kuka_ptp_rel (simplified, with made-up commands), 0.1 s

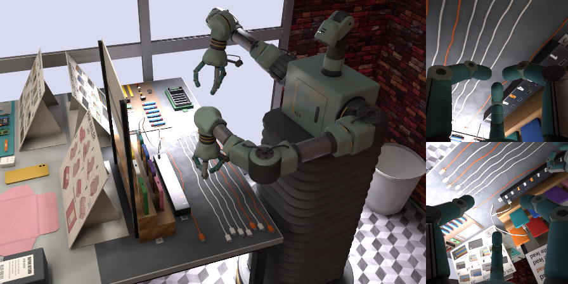R joints 136 75 -98 138 154 -118 88, 316 -316 319, 23 7 -97, 93 27 24, 71, tips 0 -44 146, 38 22 147, -38 22 146. L joints 82 -2 -87 88 -135 113 103, 439 -103 100, -1 0 -100, 63 78 0, 18, tips 0 17 132, 15 -8 133, -15 -8 133. Torso joints 372. Base. Camera 1034 944 1116, -41 -70 -59, -87 49 3

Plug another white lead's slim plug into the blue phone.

R: GRIP(71.3)
L: PTP_REL {A1 -0.82, A2 -0.31, A3 -0.61, A4 -0.87, A5 -0.40, A6 -0.85, A7 -0.25}
L: GRIP(17.8)
